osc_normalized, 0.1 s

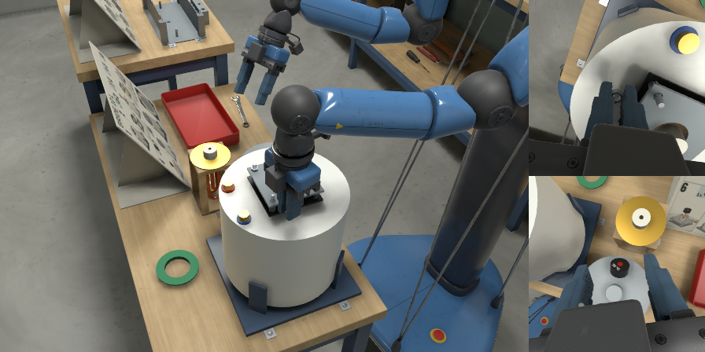R 464 -322 1013, 51 15 -85, 28 -96 0, 56. L 582 18 1006, 0 0 -100, 10 -100 0, 12. Base. Camera 955 526 1691, -38 -61 -69, -85 52 1

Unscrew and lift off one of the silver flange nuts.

[0.000, 0.000, 0.000, 0.000, 0.000, 0.000, -0.18, -0.005, 0.017, -0.024, -0.001, 0.000, -0.308, 1.00, 0.000, 0.000, 0.000]
